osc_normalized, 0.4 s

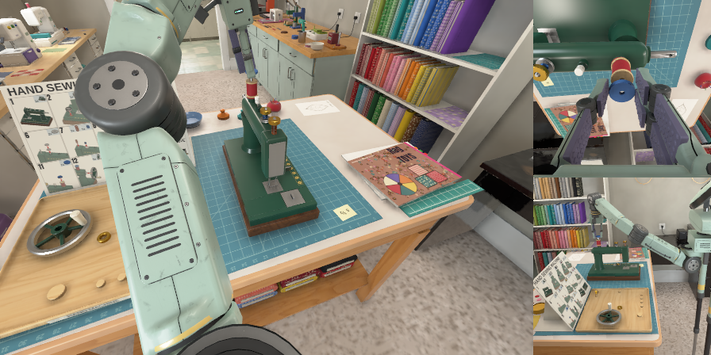R 807 -153 310, 6 -19 -98, 100 0 6, 31. Base. Head -17 43. Camera 235 -24 482, 70 -22 -68, -30 -96 0

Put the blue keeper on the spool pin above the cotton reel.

[0.003, 0.012, -0.031, 0.004, 0.013, -0.014, 0.53, 0.000, 0.000, 0.000, 0.000, 0.000]
